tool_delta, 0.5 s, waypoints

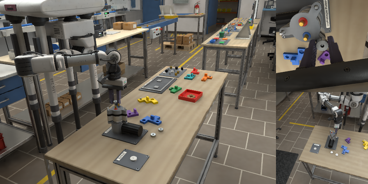R -127 483 1047, -2 100 0, -93 -1 38, 24. Base. Camera 628, -1 39 92, 100 4 0

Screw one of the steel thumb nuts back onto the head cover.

R499498500500499641496 B500500500
